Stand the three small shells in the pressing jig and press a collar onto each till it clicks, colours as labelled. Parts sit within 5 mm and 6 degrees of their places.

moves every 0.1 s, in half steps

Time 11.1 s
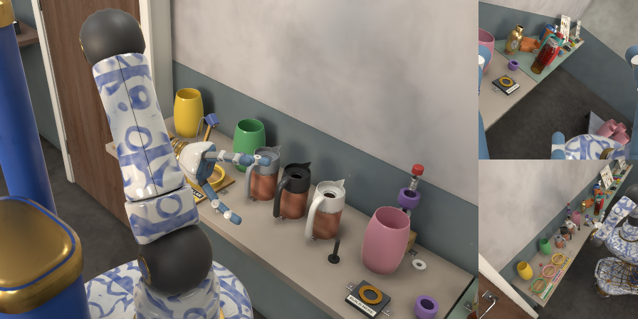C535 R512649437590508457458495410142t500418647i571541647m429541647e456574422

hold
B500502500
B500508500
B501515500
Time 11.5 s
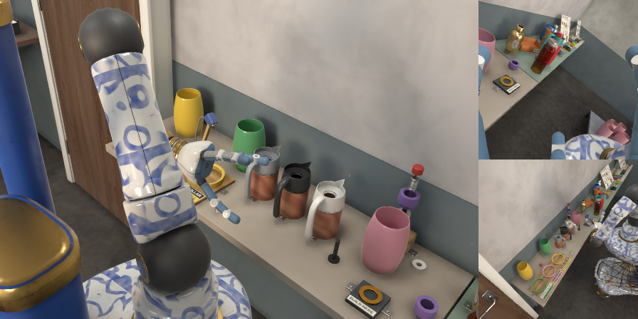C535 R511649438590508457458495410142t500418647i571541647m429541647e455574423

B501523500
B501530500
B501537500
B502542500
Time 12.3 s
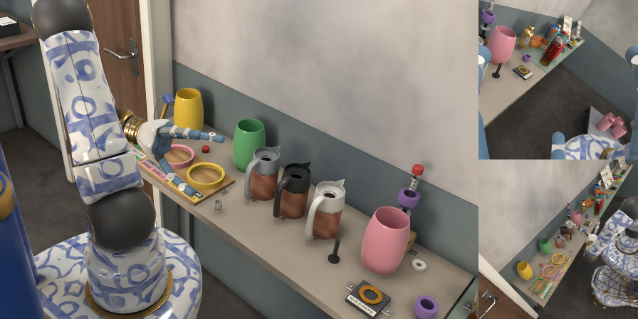C535 R487649458590508457458495410142t500418647i571541647m429541647e431574443

B502548500
B501545500
B501541500
B501536500
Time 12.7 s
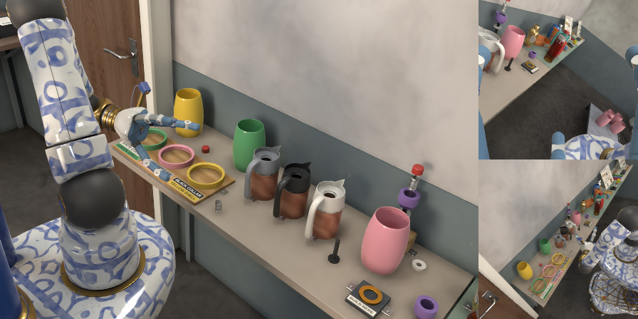C535 R471649471590508457458495410142t500418647i571541647m429541647e417574455

B501530500
B501523500
B501516500
B501508500
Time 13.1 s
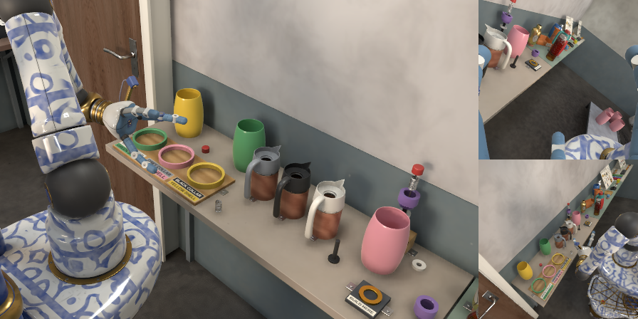C535 R464649477590508457458495410142t500418647i571541647m429541647e409574462

hold
hold
hold
hold
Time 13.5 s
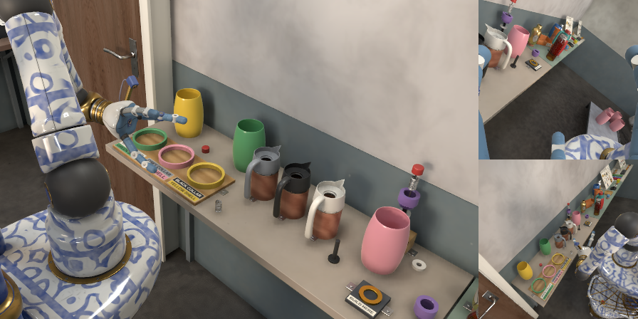C535 R464649477590508457458495410142t500418647i571541647m429541647e408574462

hold
R502504499504502502500
R502514499512504504500
R502526499525510506500e515498505
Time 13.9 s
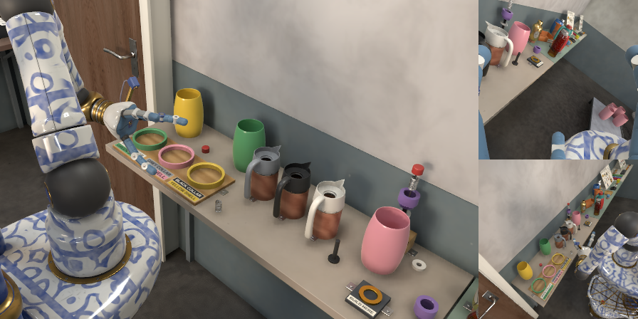C535 R464650477589510456456497410142t500418647i571541647m429541647e409574462

R500536500536516508500e526496508
R498548501547522511500e535492507
R496558505557530512500e539490506
R490566511569540514500e545490505
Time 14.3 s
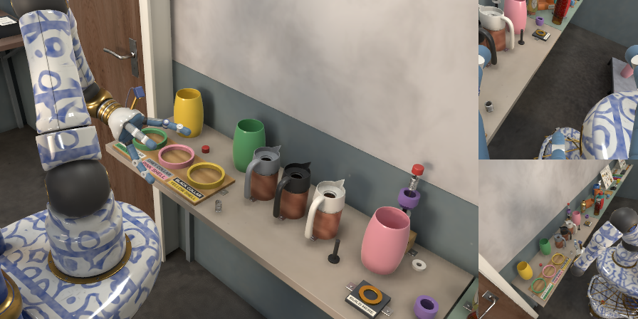C535 R463662478579535449439526425142t500418647i571541647m429541647e415573464

R482570520578550513500e552488501
R473568533585562511500e559486497
R468564550591576510500e563486492
R467556568593590511500e564484486
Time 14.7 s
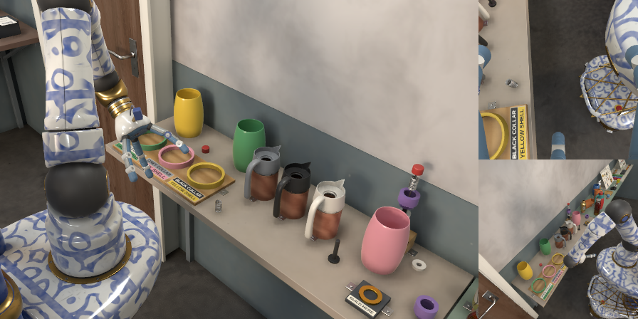C535 R457678486550572452415551487142t500418647i571541647m429541647e426571464

R466544587593604511500e567484482
R474528603591616510500e567484480
R488516613586626513500e566486478
R506506616578632516500e566490478
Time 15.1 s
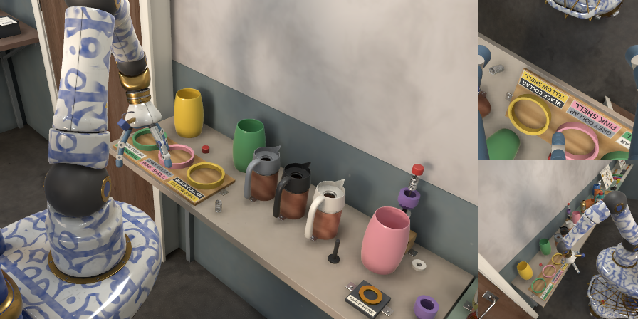C535 R452684508513597480444524579142t500418647i571541647m429541647e440569461

R526504611568638519500e568498481
R546504601559640523500e570502485
R564506588552638527500e573506485
R576506573546636533500e574510483
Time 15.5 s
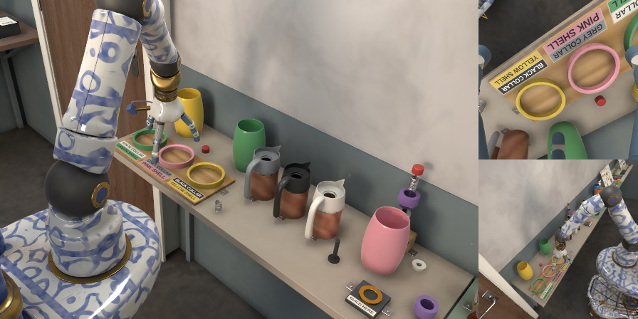C535 R462685530496598518538485591142t500418647i571541647m429541647e454569458

R586504560542632538500e575512480
R596498549540626539500e573514474
R602492540539620540500e571514470
R607486528537612541500e566514466
